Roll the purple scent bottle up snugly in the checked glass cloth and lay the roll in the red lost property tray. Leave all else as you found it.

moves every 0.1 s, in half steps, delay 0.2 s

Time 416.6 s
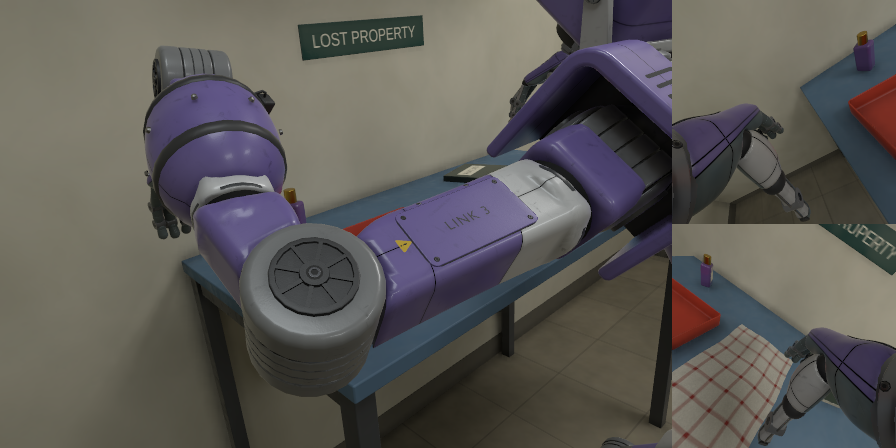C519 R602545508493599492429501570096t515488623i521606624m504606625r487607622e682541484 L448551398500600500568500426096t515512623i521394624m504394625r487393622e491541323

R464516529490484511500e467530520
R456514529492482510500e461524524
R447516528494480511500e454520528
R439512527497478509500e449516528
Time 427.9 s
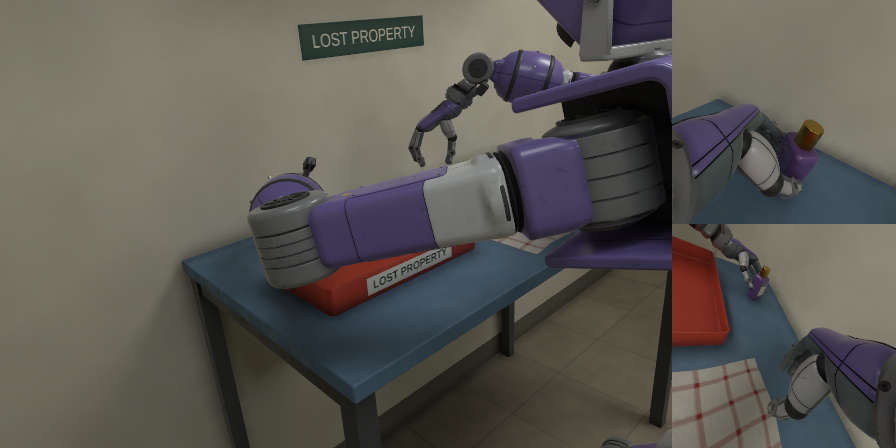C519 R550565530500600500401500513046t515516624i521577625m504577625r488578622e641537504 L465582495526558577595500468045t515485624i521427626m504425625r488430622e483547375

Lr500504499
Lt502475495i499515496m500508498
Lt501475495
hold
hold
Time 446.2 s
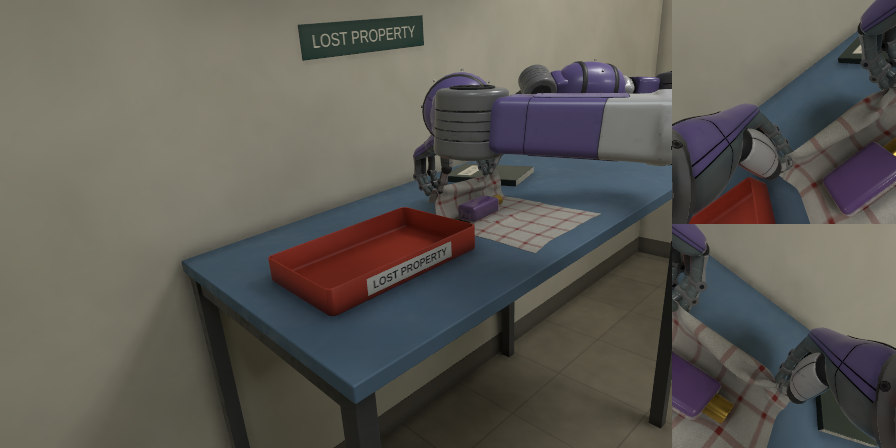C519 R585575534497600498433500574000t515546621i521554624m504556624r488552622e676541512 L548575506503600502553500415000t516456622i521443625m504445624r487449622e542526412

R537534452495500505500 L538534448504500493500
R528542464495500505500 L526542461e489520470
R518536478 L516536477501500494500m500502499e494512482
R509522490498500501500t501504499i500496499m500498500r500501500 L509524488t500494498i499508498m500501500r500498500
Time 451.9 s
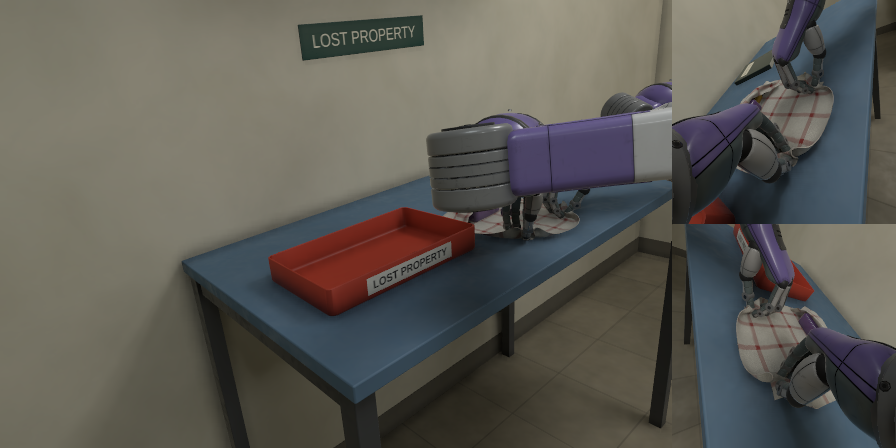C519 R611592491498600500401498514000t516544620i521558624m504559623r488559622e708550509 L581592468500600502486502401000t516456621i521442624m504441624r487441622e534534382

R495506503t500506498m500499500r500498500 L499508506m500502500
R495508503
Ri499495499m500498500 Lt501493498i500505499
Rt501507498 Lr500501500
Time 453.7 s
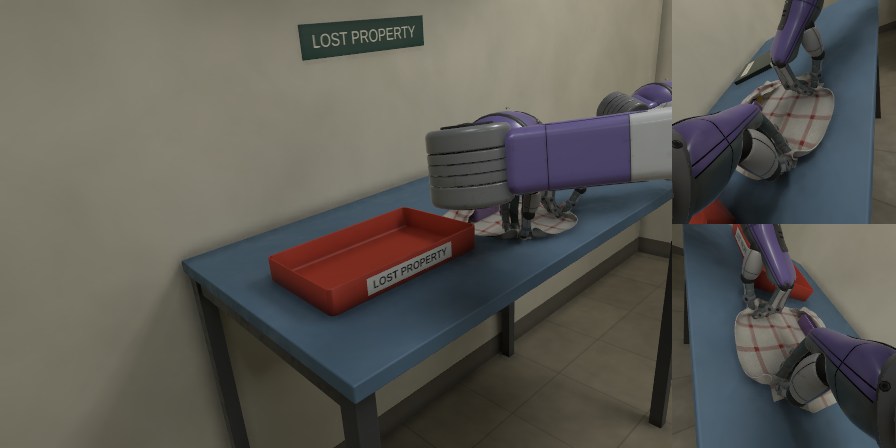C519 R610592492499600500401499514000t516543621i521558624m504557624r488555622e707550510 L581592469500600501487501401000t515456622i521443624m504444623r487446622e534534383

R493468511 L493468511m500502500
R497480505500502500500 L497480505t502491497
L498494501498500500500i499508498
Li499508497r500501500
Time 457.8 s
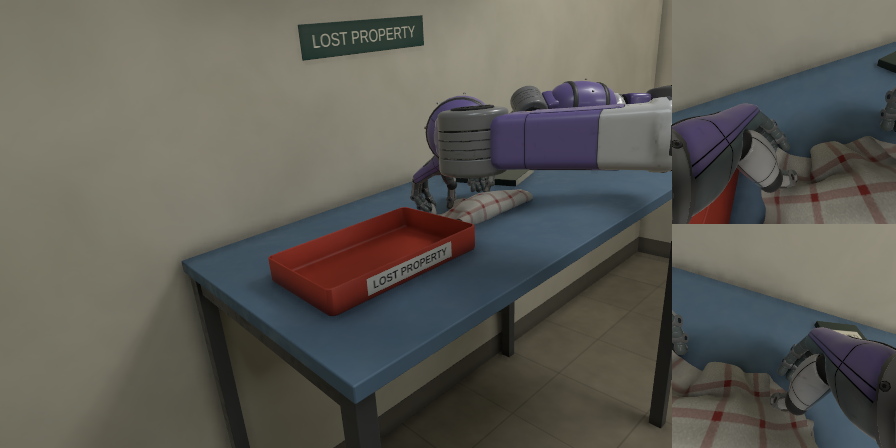C519 R578587535481597485462507592029t515525624i521569625m504569625r488569622e671548510 L548587512519597514578494438031t515476624i521430625m504430625r487429622e544534416

R475464535 L475462533
R489450528502496500500 L487444519500502502500t500504500i500496500m500496500r500496500
R516444520504488499500 L512444495499508504500t500510500i500490500m500490500r500490500
R541448517507478498500 L535452476500512506500t500515500i500486500m500486500r500486500
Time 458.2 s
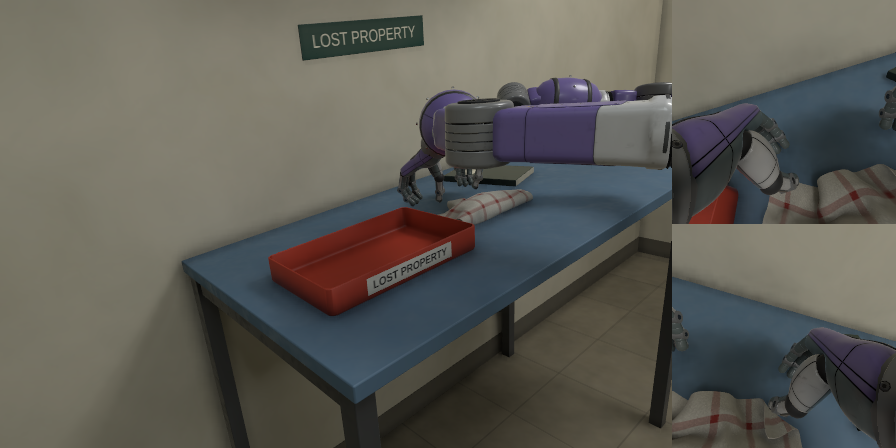C519 R571582543481597485461507592038t515521624i521573625m504573625r488573622e663543508 L542581521519597514578493438038t515480624i521427625m504426625r487426622e548530423

R563460512509470496500e567482521 L547464460500514508500t500517500i500483500m500483500r500484500e480472466
R576472509510466494500 L554478458498514508500
R579476507510466494500 L559490463496514507500i500494500
R579476507508464494500 L561500472497514505500r500498500
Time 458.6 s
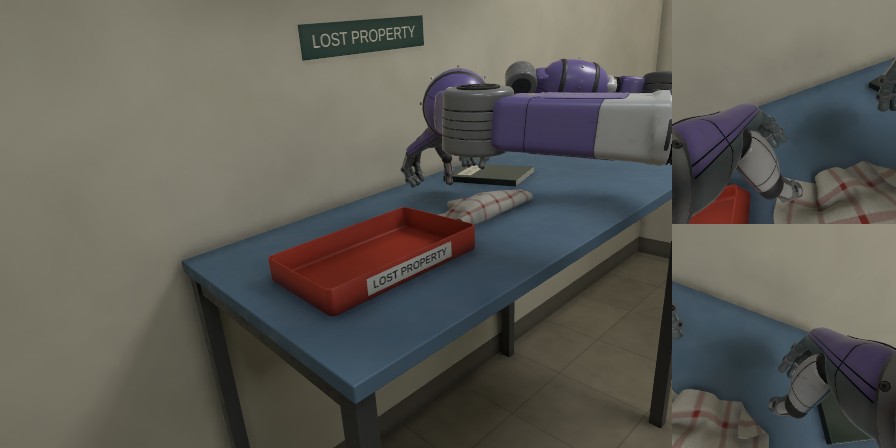C519 R579573546485598487449504586038t515520624i521573625m504573625r488573622e671540511 L548573516516598513573497432067t515494624i521412625m504412625r487411622e545526418

R581476508508464494500 L563508479499514506500
R581476508510464494500 L562512485499510506500
R579476507510464494500 L554514491499508504500e506496510
R579476507508466494500 L541510494498508501500
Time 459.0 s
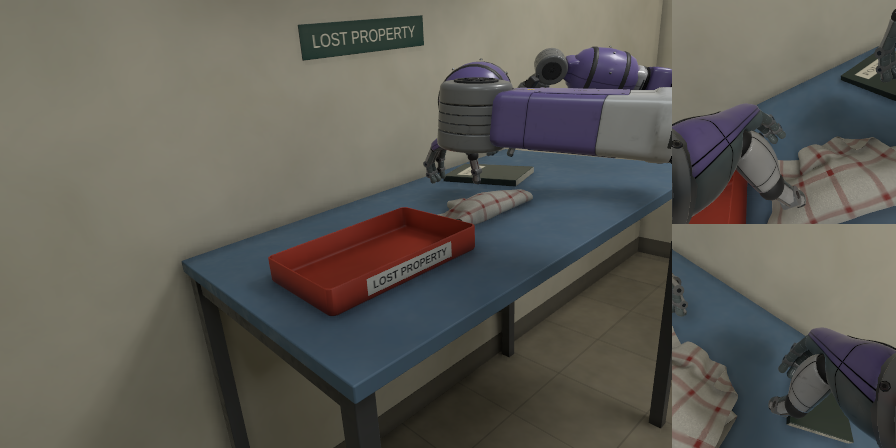C519 R599567548493599492426500568038t515520624i521573625m504573625r488573622e691539514 L562572509512599510566500425080t515500624i521406625m504405625r487406622e544525416

R577478507508466494500 L519506497
R566480506508470494500
R550484504505478495500
R532490502503486497500 L500500500
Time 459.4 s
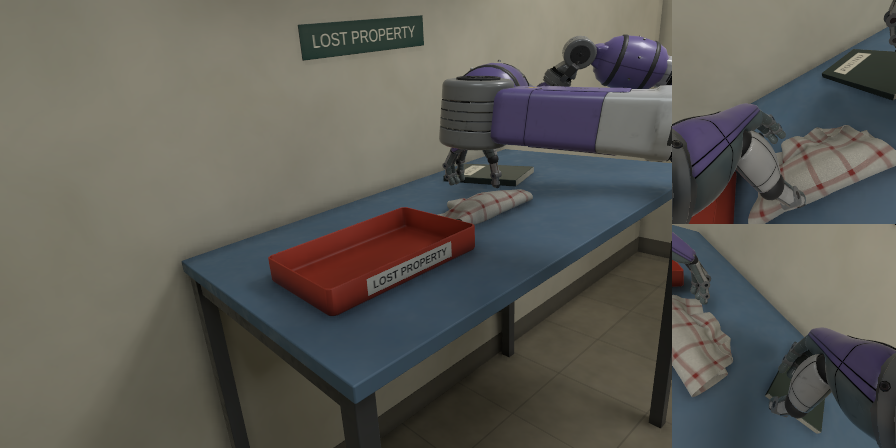C519 R615562550498600498412500547038t515520624i521573625m504573625r488573622e703537512 L569574508510599508562500422080t515501624i521406625m504405625r487405622e545524417

hold
R504500501500498500500
hold
hold
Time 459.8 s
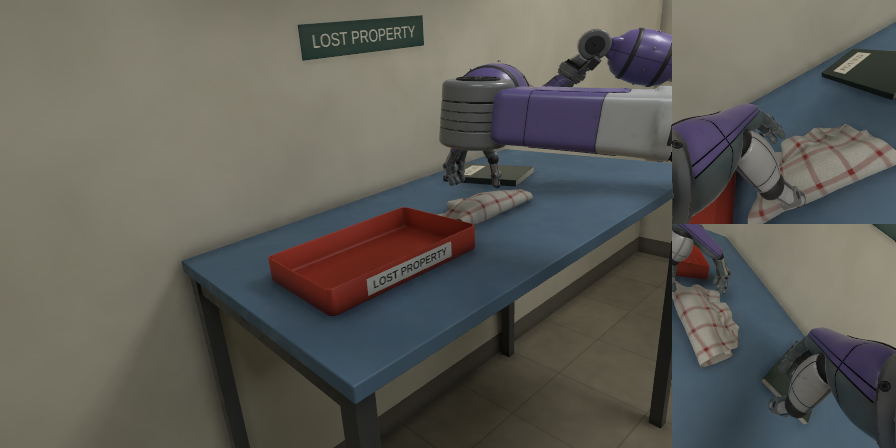C519 R621560550500600500408500539038t515520624i521573625m504573625r488573622e706537512 L569574508511599508563500422080t515501624i521406625m504405625r487405622e545524417

L500514498502502500500
L500528498
L500536498
L502538500500502500500t500496500i500504500m500503500r500502500
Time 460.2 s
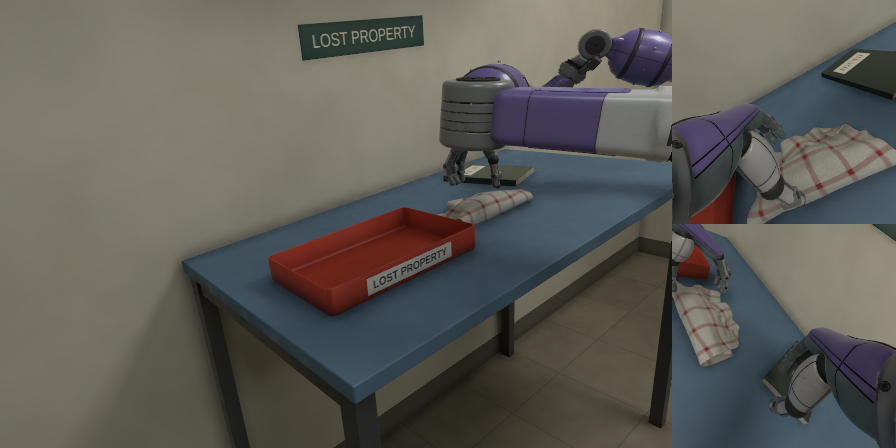C519 R621560550500600500408500539038t515520624i521573625m504573625r488573622e706537512 L569575508511599509562500422080t515501624i521406625m504405625r487405622e545525417

L500540500t500494500i500506500m500505500r500504500
L500538500m500505500
L500534500t500495500m500502500r500504500e501512504
Re502496500 L500530500t500499500m500502500
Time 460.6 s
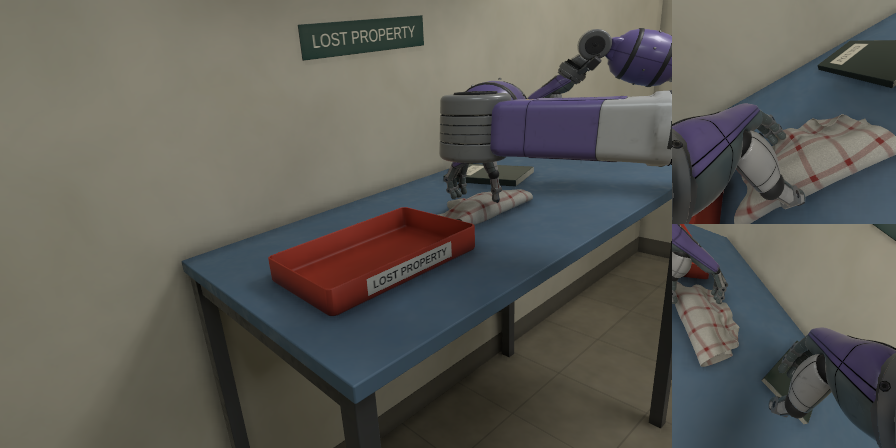C519 R621560550500600500408500539038t515520624i521573625m504573625r488573622e706537512 L569584508511599509561500421072t515496624i521410625m504409625r487408622e544531417

L500516500
L500504500
hold
Lt500496500i500504500m500503500r500502500
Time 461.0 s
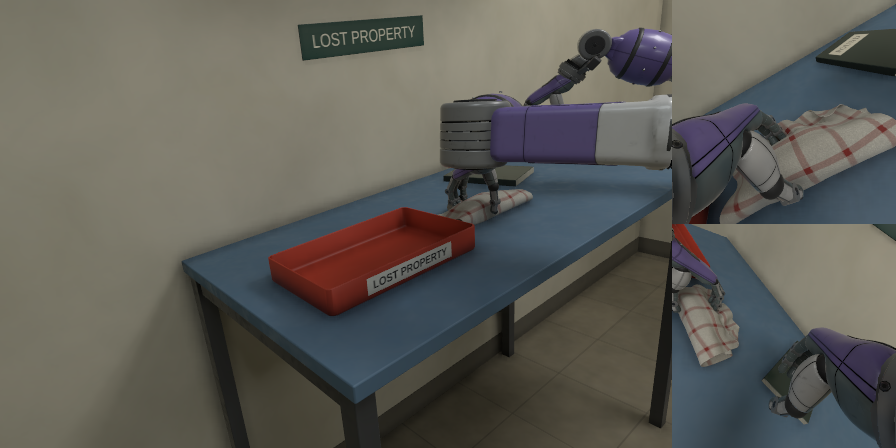C519 R621560550500600500408500539038t515520624i521573625m504573625r488573622e707536512 L569589508511599509561501421068t515494624i521412625m504411625r487411622e544532417

Lt500494500i500506500m500505500r500504500
Li500506500m500505500r500504500
Lt500495500i500506500m500505500r500505500
Lt500495500i500505500m500505500r500505500
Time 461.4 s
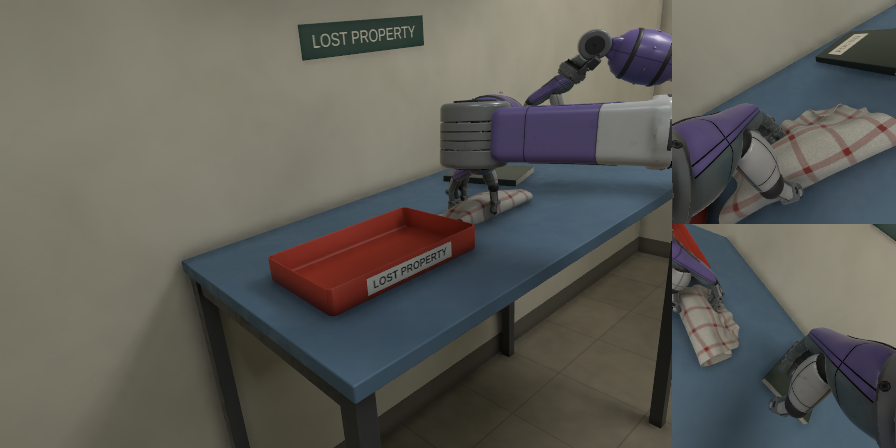C519 R621560550500600500408500539038t515520624i521573625m504573625r488573622e707537512 L569589508511599509561500421062t515491624i521415625m504414625r487413622e544532417

Li500505500m500505500r500505500
Lt500496500i500505500m500505500r500505500
Lt500496500i500505500m500505500r500505500
Lm500505500r500505500
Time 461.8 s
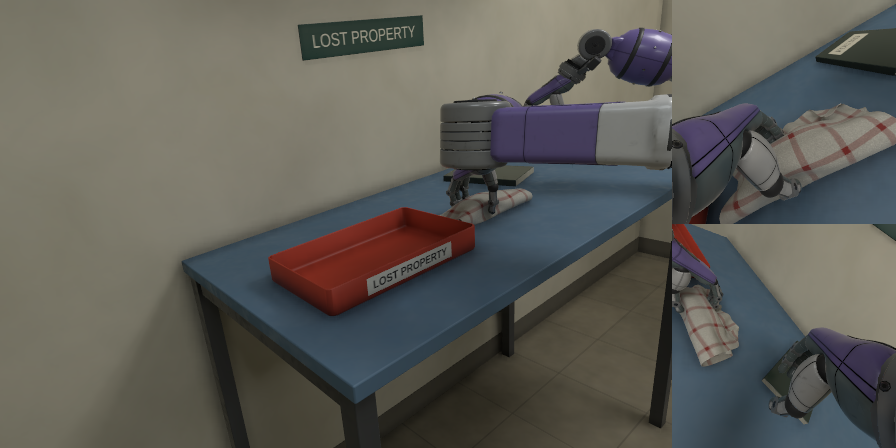C519 R621560550500600500408500539038t515520624i521573625m504573625r488573622e707537512 L569589508511599509561500421051t515487624i521422625m504420625r487419622e544532417

Lt500495500i500505500m500505500r500506500
Lt500499500i500505500m500505500r500506500
Li500505500m500505500r500506500
Li500506500m500506500r500506499
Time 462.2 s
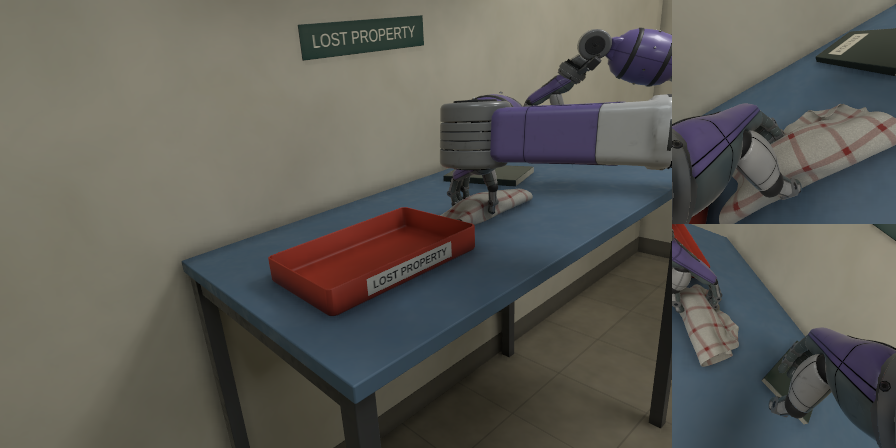C519 R621560550500600500408500539038t515520624i521573625m504573625r488573622e707537512 L569589508511599509561501421048t515488624i521424626m504425626r487426622e544532417

Lt500498500i500506500m500506500r500507499
Li500507500m500506500
Lt500497500i500507499m500507499r500506500
Lt500497500i500508499m500507499r500506500
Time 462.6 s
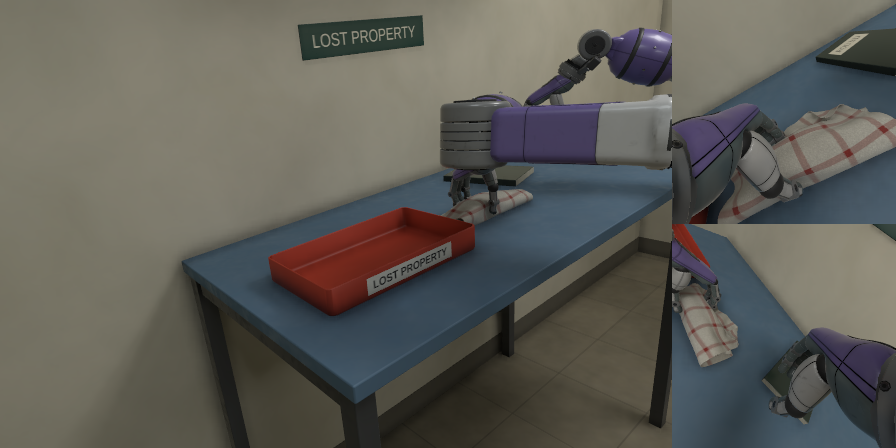C519 R621560550500600500408500539038t515520624i521573625m504573625r488573622e707537512 L569589508511599509561501421048t515492624i521428626m504430626r487431622e544532417

Lt500497500i500508499m500507499r500506500
Lt500497500m500507499r501507499
Lt499496500i500507499m500507499r501507499
Lt499496500i500507499m500507499r500507499
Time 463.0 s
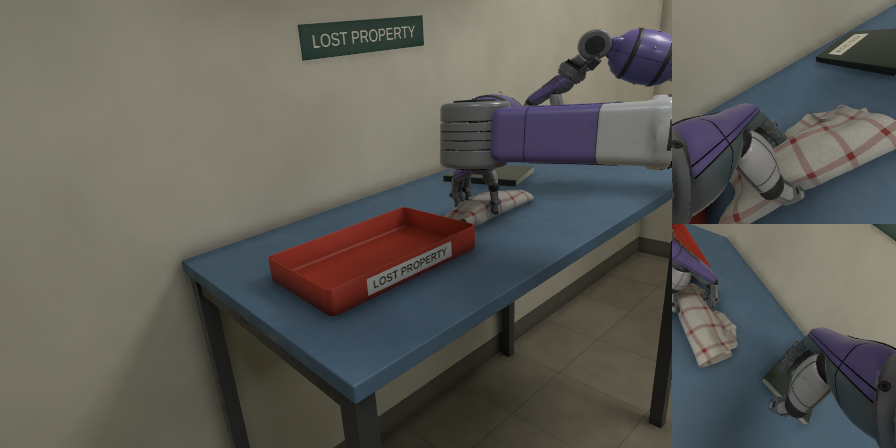C519 R621560550500600500408500539038t515520624i521573625m504573625r488573622e707537512 L569589508511599509561501421048t516496624i521432626m504434626r487436622e544532417

Li500507499m500507499r500507499
Lt499490500i499504498m500503498r500503499
Lt499480500i499509497m500505497r501505498
Lt500471498i499513495m500507496r501506498
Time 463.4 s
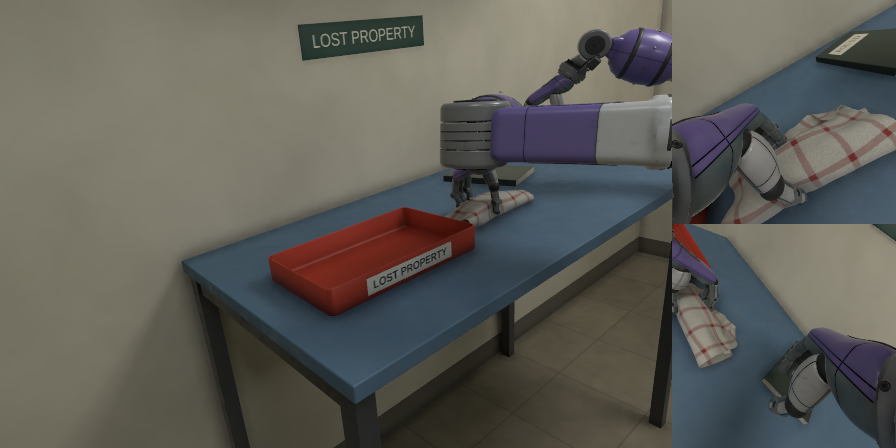C519 R621560550500600500408500539038t515520624i521573625m504573625r488573622e707537512 L569589508511599509561501421048t517499624i522436626m504437627r487440623e544532417

Lt500470498i499515496m500508497r501505498
hold
hold
Li500515495
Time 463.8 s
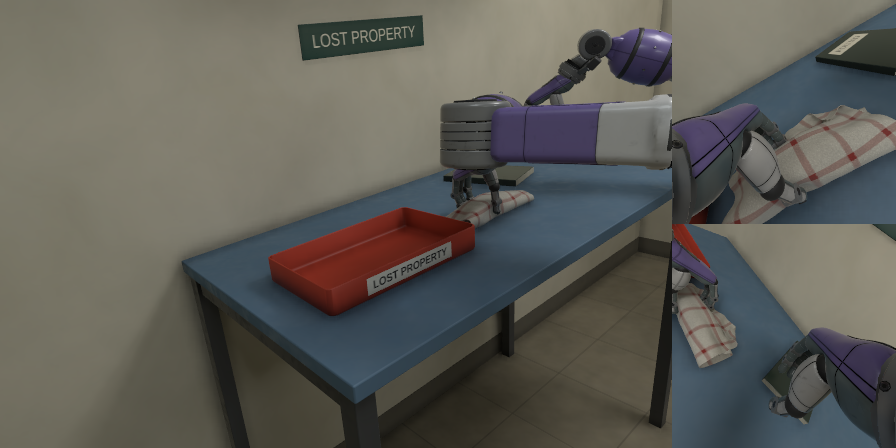C519 R621560550500600500408500539038t515520624i521573625m504573625r488573622e707537512 L569589508511599509561501421047t517498624i520435626m503437626r487440622e544532417

Lt499470498
hold
Lm501509497
L498496500
L497480497497500497500
L495458497493500494500
L493434496492500492500
L491418494488500491500
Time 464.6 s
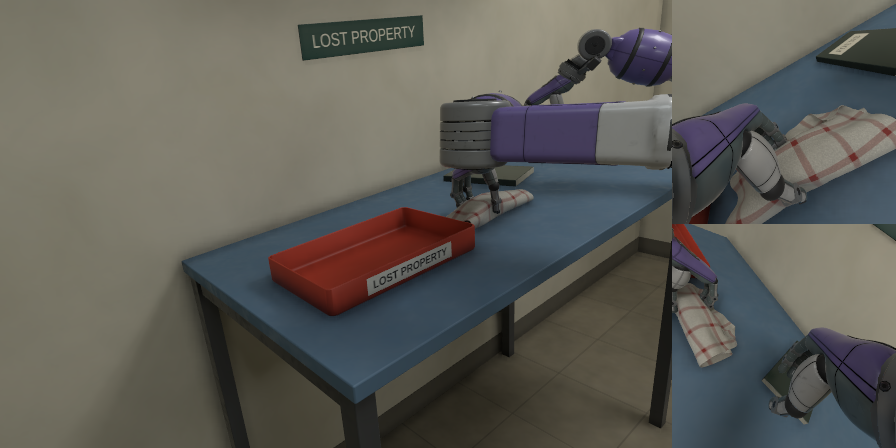C519 R621560551500600500408500539038t515520624i521573625m504573625r488573622e707537512 L569587507512599507561498421047t517498624i521435626m504437626r487440622e544530416

L489414493486500490500
L488416491486502490500e504456501
L481422485486502490500e504458493
L469430474486500490500e498466483
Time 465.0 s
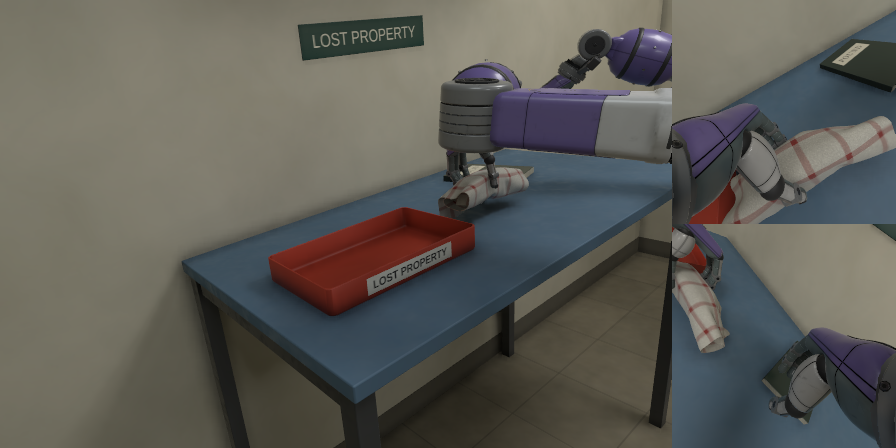C519 R621560550500600500408500539038t515520624i521573625m504573625r488573622e707537512 L567573506518598500561489422047t517498624i521435626m504437626r487440622e544524416

L452448455486500488500e487480468
L435466438486500488500e479492453
R498498500 L423482427486500490500e474502440
L422494425488500491500e475506442
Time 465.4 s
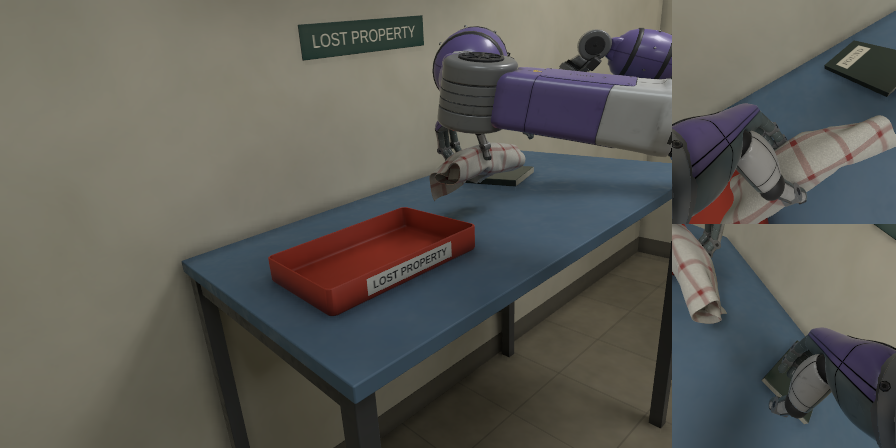C519 R621561551500600500408500539038t515520624i521573625m504573625r488573622e707536512 L561559500525596490559477423047t517498624i521435626m504437626r487439622e544517413

L421500422488500491500e478506441
L419502422486500490500
L422500425486502490500
L421502422486500490500
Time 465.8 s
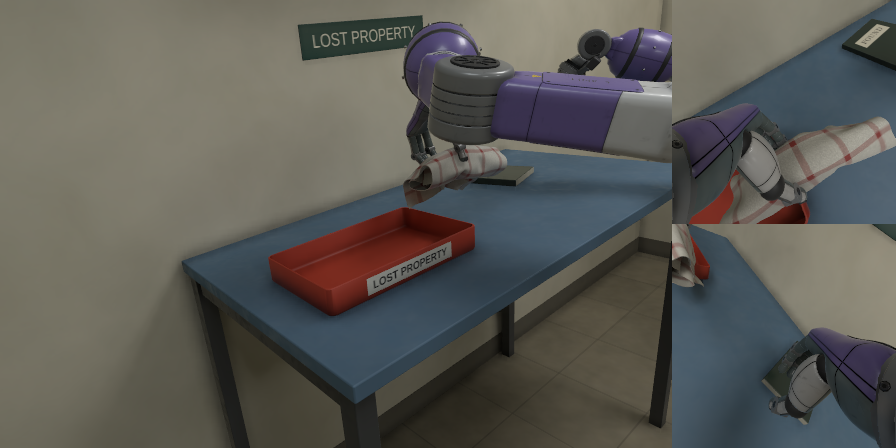C519 R621560551500600500408500539038t515520624i521573625m504573625r488573622e706536512 L545556483532593481557465425047t517498624i521435626m504437626r487439622e538518400

L424502425489500493500
L427506428489500493500e495500462
L436508434491500494500
L440510442493500496500
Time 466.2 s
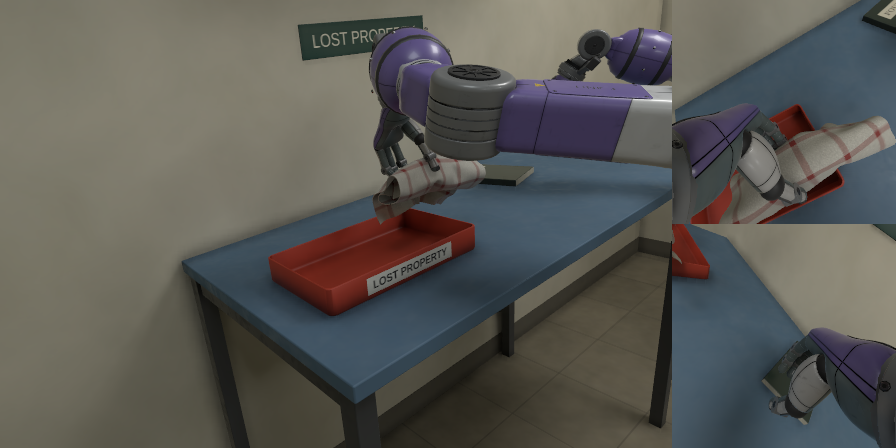C519 R621560551500600500408500539038t515520624i521573625m504573625r488573622e706537512 L527557465538588473554455429047t517498624i521435626m504437626r487439622e536520388

L444512445495500497500
L447514448495502497500
L457510458495500497500
L472506472496500499500
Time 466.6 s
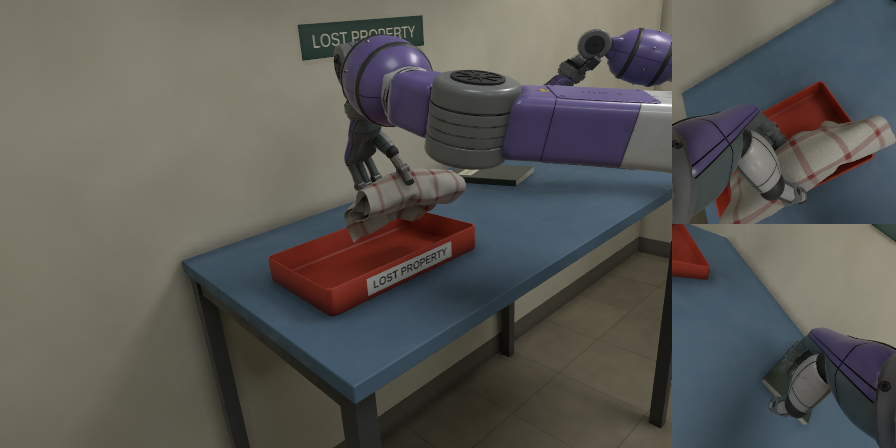C519 R621560551500600500408500539038t515520624i521573625m504573625r488573622e706537512 L516559453541586469552450431047t517498624i521435626m504437627r487439622e535521384

L489504487
L497500495
hold
hold
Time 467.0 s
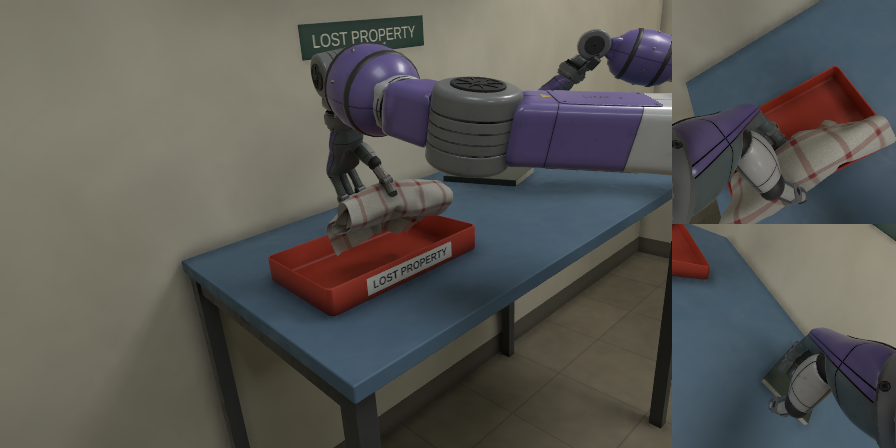C519 R621560551500600500408500539038t515520624i521573625m504573625r488573622e706537512 L509561447542584467551448432047t517498624i521435626m504437627r487439622e535523382

hold
hold
hold
hold
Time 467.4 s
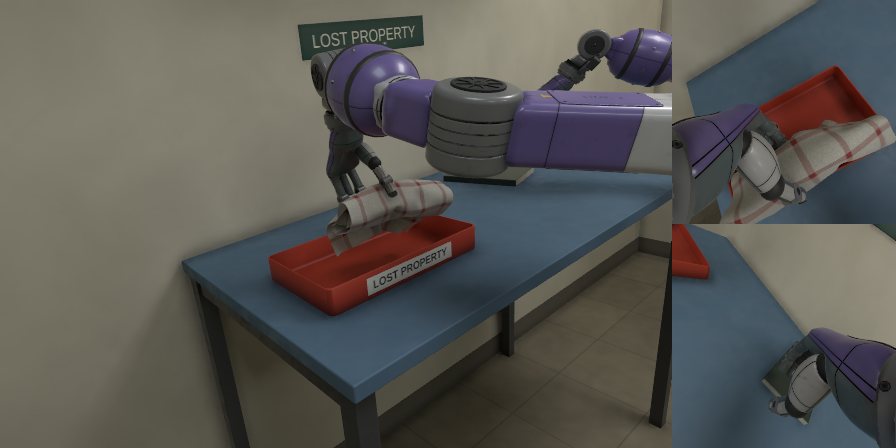C519 R621560551500600500408500539038t515520624i521573625m504573625r488573622e706537512 L509561447542584467551448432047t517498624i521435626m504437627r487439622e535523382

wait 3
L498516501
L497532505
L494544507500502500500
L493546511504502501500
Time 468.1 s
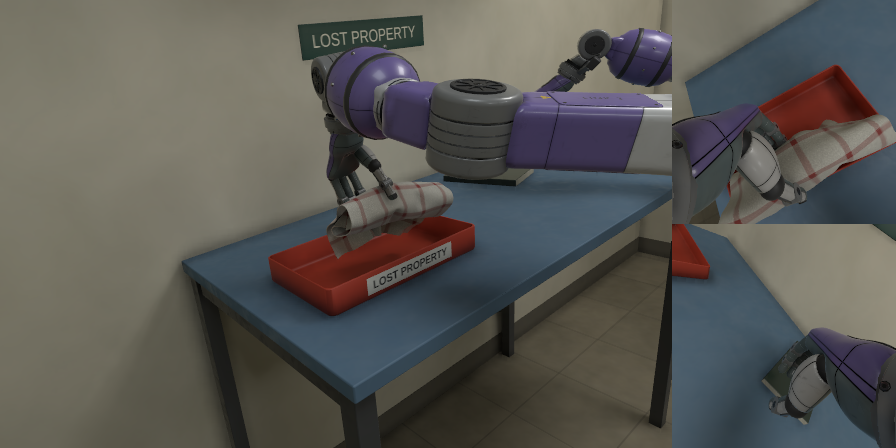C519 R621560551500600500408500539038t515520624i521573625m504573625r488573622e706537512 L509563447542584467551448432047t517498624i521435626m504437627r487439622e535523382

L490542514507500504500
L487536517511500507500
L484534521512500509500
L482532522516500512500
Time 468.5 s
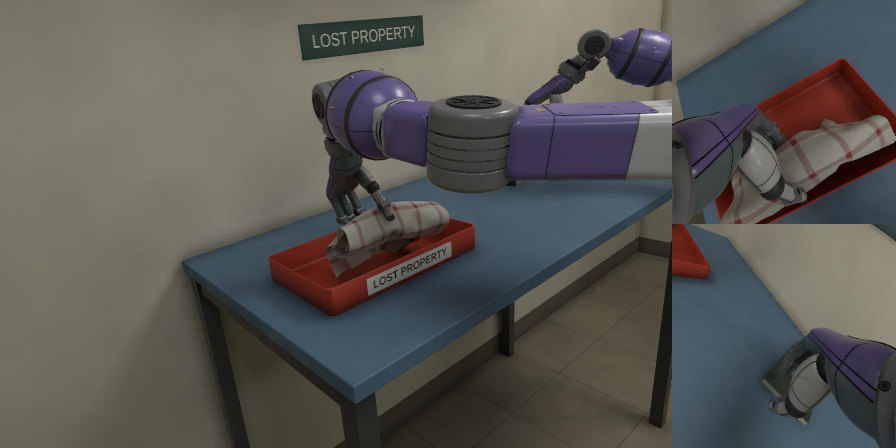C519 R621560551500600500408500539038t515520624i521573625m504573625r488573622e706537512 L507572450540586469552451430047t517498624i521435626m504437627r487439622e534527382

L484530523519500515500
L484526521523500516500
L488522516526500519500
L490516514528500521500
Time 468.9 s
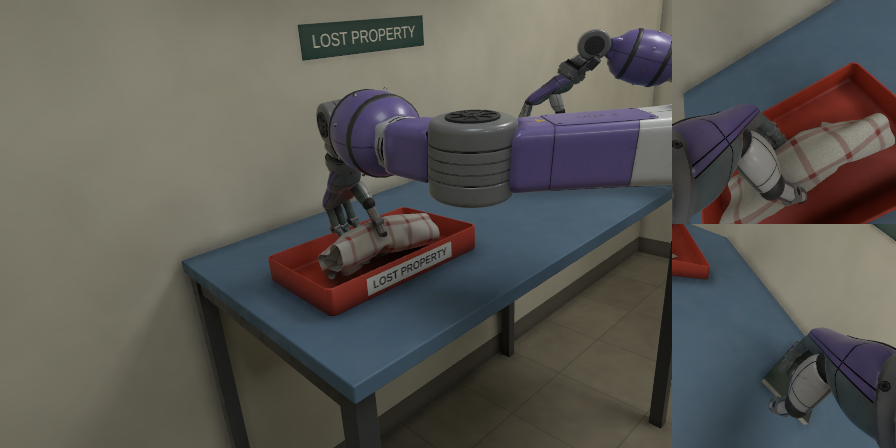C519 R621560551500600500408500539038t515520624i521573625m504573625r488573622e706537512 L503581455530594482556467424047t517498624i521435626m504437627r487439622e534532378

L493512511528500521500e504510451
L494512509526500519500e505508456
L494510507521500514500e505508464
L497510505514500510500e504508476
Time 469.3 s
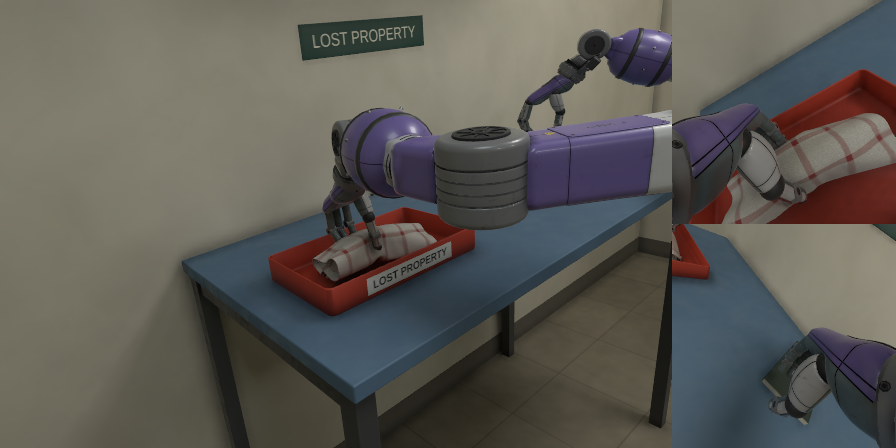C519 R621560551500600500408500539038t515520624i521573625m504573625r488573622e706537512 L500584459515599501559492420047t517498624i521435626m504437626r487439622e534534369

L497502503509500504500e500502490
L500498502
hold
hold
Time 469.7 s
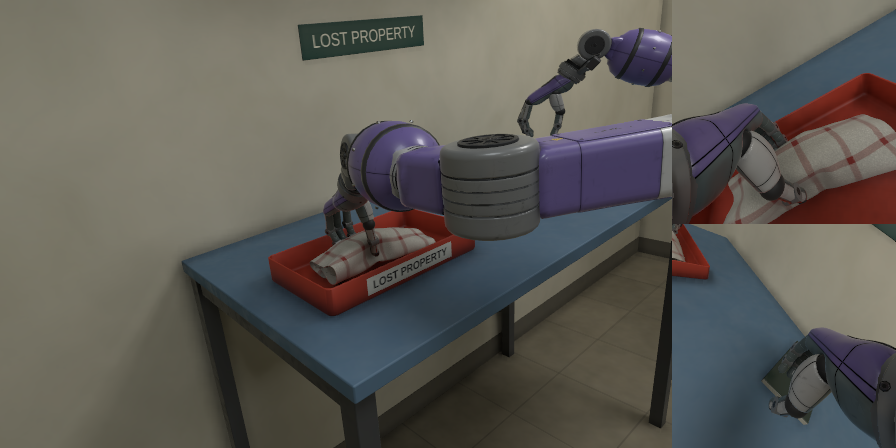C519 R621561551500600500408500539038t515520624i521573625m504573625r488573622e706537512 L500586460511599508559500419047t517498624i521435626m504437626r487440622e535535366

hold
L500500500
L500504500
L500508500
L500510500
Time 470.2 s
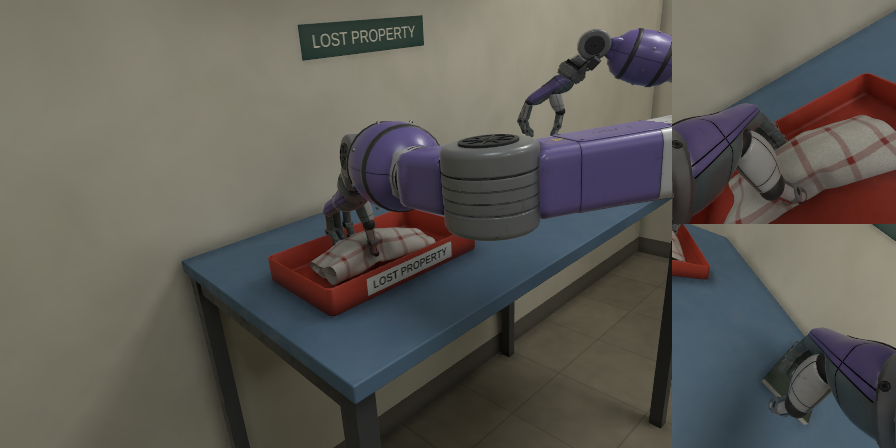C519 R621560551500600500408500539038t515520624i521573625m504573625r488573622e706537512 L500586460511599509559500419047t517498624i521435626m504437626r487440622e535535366

L500508500
L500508500
L500498500
hold
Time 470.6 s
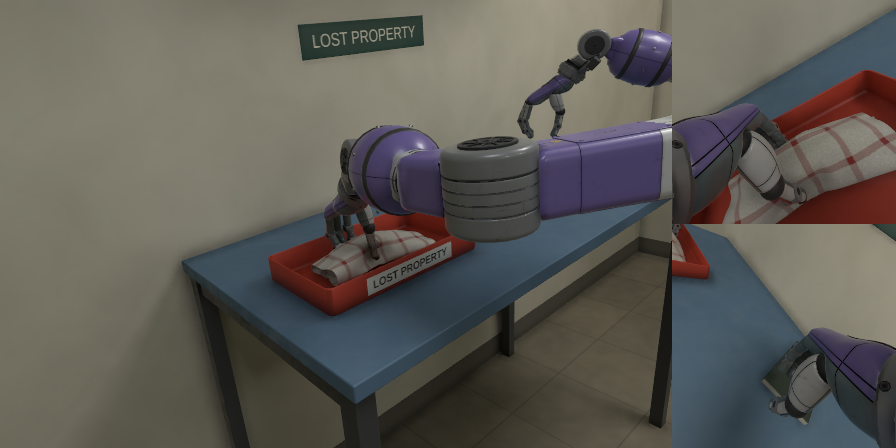C519 R621560550500600500408500539038t515520624i521573625m504573625r488573622e706537512 L500587460511599509559500419047t517498624i521435626m504437626r487440622e535536366

hold
hold
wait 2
L500500500m500508496
Lt499477499i500506498m500500498r500496500
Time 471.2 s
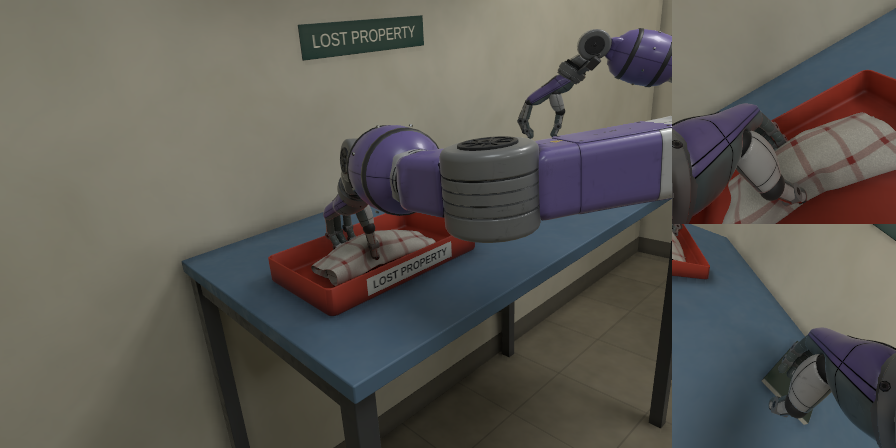C519 R621560551500600500408500539038t515520624i521573625m504573625r488573622e706537512 L500587460511599509559500419047t517498624i521435626m504437626r487440622e535536366

Lt498492501i500486501m500483500r500480502
Lt498504500i500471500m500469500r500466500
Lt499509500i500471499
Lt500510499i500481498m500482498
Li500494499m500493499r500494498
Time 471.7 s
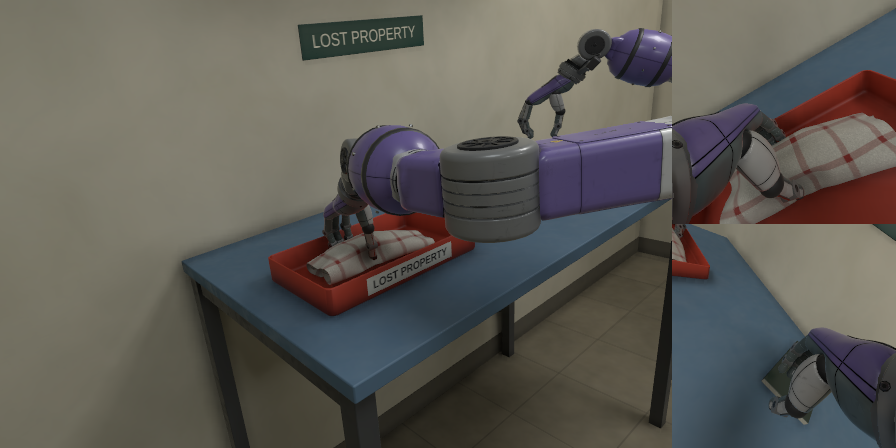C519 R621560551500600500408500539038t515520624i521573625m504573625r488573622e706537512 L500587460511599509559500419074t515499625i521409627m504410626r487409623e535536366

Lt500501500
hold
hold
hold
L500484500m501500500
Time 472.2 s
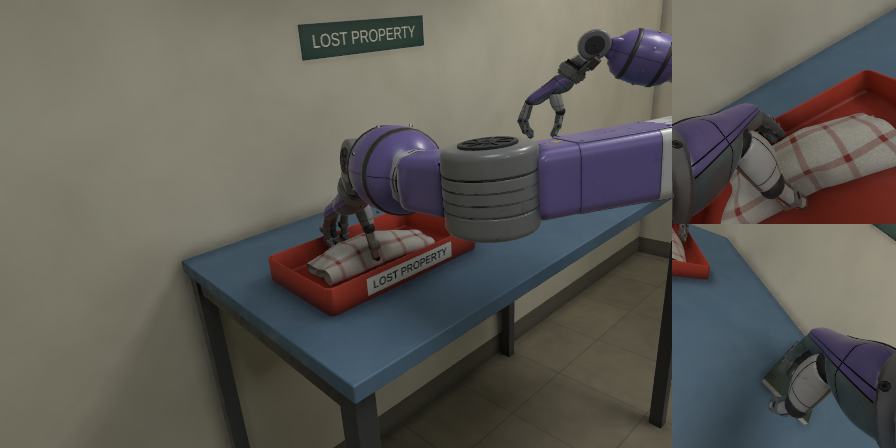C519 R621560551500600500408500539038t515520624i521573625m504573625r488573622e706537512 L500587460511599508559500419085t515503624i521403625m504403625r487403621e535536366

L500466500
L500448500500500502500
L502442499
L506440493
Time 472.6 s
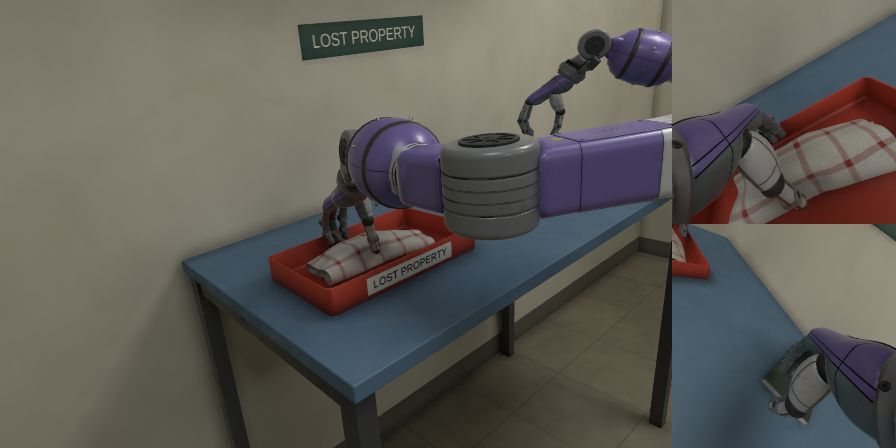C519 R621560551500600500408500539038t515520624i521573625m504573625r488573622e706537512 L500582460511599508559500419085t515503625i521403625m504403625r487403621e535535366

L510440486m499500500
L519442472
L531444460
L534450453
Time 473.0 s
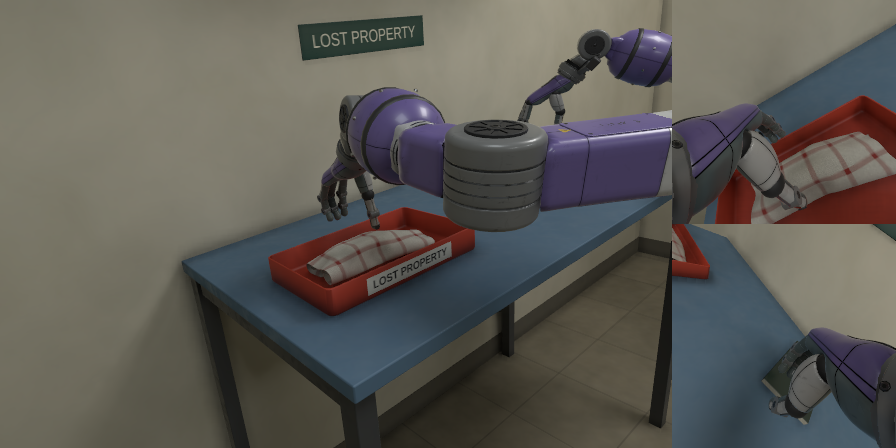C519 R621560551500600500408500539038t515520624i521573625m504573625r488573622e706537512 L501569458511599508559500420085t515503625i521403625m504403625r487403621e535532364

L534454453
L528468464
L521476474
hold
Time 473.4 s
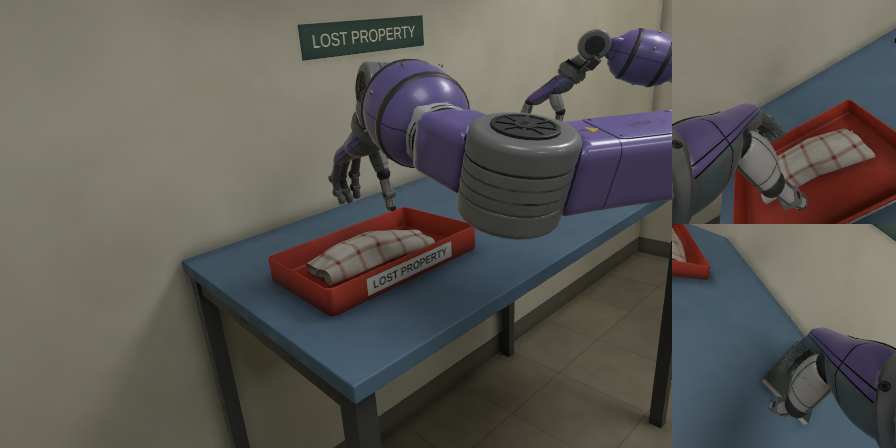C519 R621560550500600500408500539038t515520624i521573625m504573625r488573622e706537512 L509559447510599509559501420085t515503625i521403625m504403625r487403621e538530354

L503496497
hold
hold
hold
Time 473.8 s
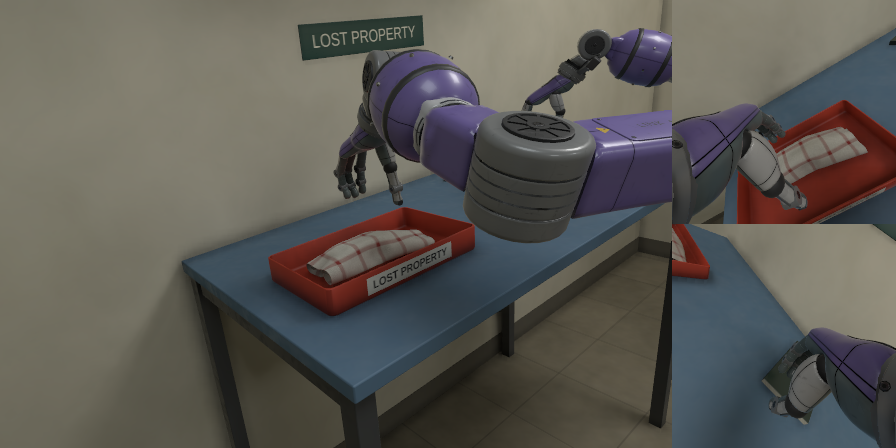C519 R621560551500600500408500539038t515520624i521573625m504573625r488573622e706537512 L510557446511599508559500419085t515503625i521403625m504403625r487403621e538530352

hold
hold
hold
hold
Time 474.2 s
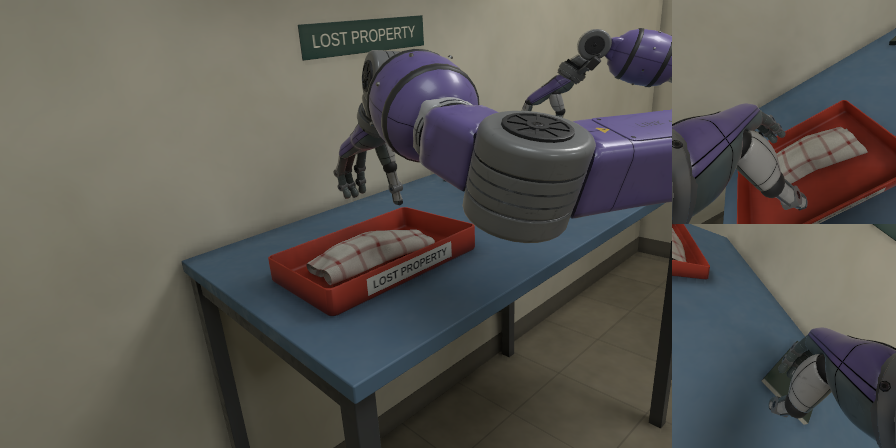C519 R621560551500600500408500539038t515520624i521573625m504573625r488573622e706537512 L510557446511599508559500419085t515503625i521403625m504403625r487403621e538530352

hold
hold
hold
hold
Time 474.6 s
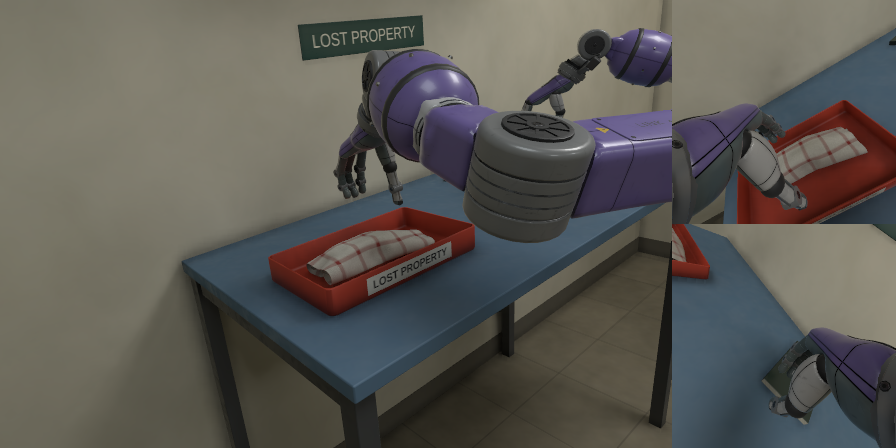C519 R621560551500600500408500539038t515520624i521573625m504573625r488573622e706537512 L510557446511599508559500419085t515503625i521403625m504403625r487403621e538530352

done
